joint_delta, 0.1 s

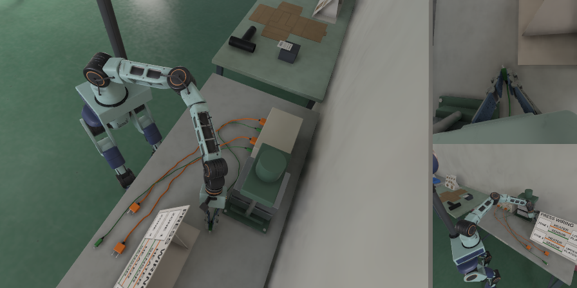R joints -36 78 -63 66 56 47 34, 744 -7 40, 31 -30 -90, -78 -63 -6, 13. Torso joints 381. Base. Camera 923 -223 1071, -37 40 -84, 66 74 6

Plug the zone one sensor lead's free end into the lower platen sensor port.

R478433536590527445308487 B500500500
